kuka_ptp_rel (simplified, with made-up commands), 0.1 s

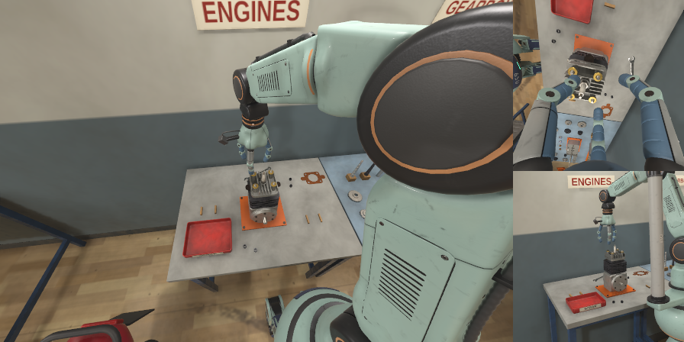R joints -19 13 96 -2 65 38, 448 153 320, 0 1 -100, 95 -31 0, 69, tips 0 -41 154, 38 22 153, -38 22 153. Torso joints 296. Base. Head -8 50. Camera 47 199 744, 64 -9 -77, -14 -99 0

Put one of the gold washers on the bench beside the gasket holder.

PTP_REL {A1 0.00, A2 0.05, A3 0.10, A4 0.00, A5 -0.15, A6 0.00}
GRIP(65.2)
SET_thumb({thumb_x 0.0, thumb_y -7.6, thumb_z -3.0})
SET_index({index_x 11.0, index_y 6.7, index_z -2.7})
SET_middle({middle_x -11.5, middle_y 6.7, middle_z -2.7})
